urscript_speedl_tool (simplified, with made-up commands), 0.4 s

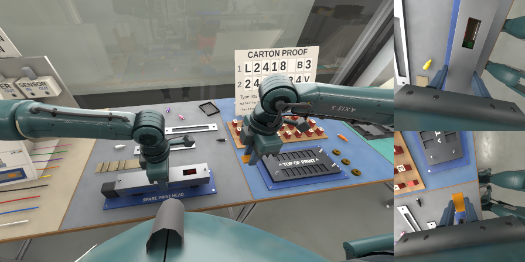R 155 369 263, 0 100 0, 15 0 -99, 23. L -99 432 232, 0 100 0, 15 0 -99, 53. Base. Head -8 45. Camera 1299, 0 71 71, 100 0 0

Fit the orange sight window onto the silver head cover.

right: speedl(in_tool([0.000, 0.000, 0.000, 0.00, 0.00, 0.00]), a=5)
right: rq_move(255)
left: speedl(in_tool([0.000, 0.000, -0.026, 0.00, 0.00, 0.00]), a=5)
left: rq_move(108)
set_base([0.000, 0.000, 0.000])
set_head([0.00, 0.00])
